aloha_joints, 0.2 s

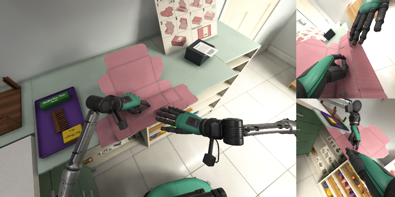R joints 64 42 -70 136 36 -69 44, 384 29 914, 14 12 -98, 70 69 18, 27, tips 55 104 75, 26 142 99, 2 150 105, -19 146 95, -40 124 84. L joints 43 48 -27 105 79 -74 -29, 513 180 904, 4 -6 -100, -48 87 -7, 0, tips 33 -78 94, 30 -112 120, 6 -40 64, -10 -37 59, -22 -38 54. Torso joints 225. Base. Camera 206 172 1464, 55 -9 -83, -21 -98 -3
[0.748, 0.846, -0.476, 1.830, 1.386, -1.296, -0.508, 0.00, 0.033, -0.078, 0.094, 0.030, -0.112, 0.120, 0.006, -0.040, 0.064, -0.010, -0.037, 0.059, -0.022, -0.038, 0.054, 1.111, 0.737, -1.228, 2.377, 0.635, -1.202, 0.768, 0.29, 0.055, 0.104, 0.075, 0.026, 0.142, 0.099, 0.002, 0.150, 0.105, -0.019, 0.146, 0.095, -0.040, 0.124, 0.084, 0.225, 0.000, 0.000, 0.000]

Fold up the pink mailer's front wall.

[0.767, 0.838, -0.517, 1.816, 1.350, -1.333, -0.509, 0.00, 0.033, -0.078, 0.094, 0.029, -0.085, 0.126, 0.006, -0.041, 0.064, -0.010, -0.037, 0.059, -0.022, -0.038, 0.054, 1.142, 0.805, -1.192, 2.426, 0.801, -1.195, 0.670, 0.28, 0.056, 0.104, 0.074, 0.027, 0.144, 0.096, 0.002, 0.149, 0.107, -0.018, 0.145, 0.097, -0.040, 0.124, 0.085, 0.225, 0.000, 0.000, 0.000]
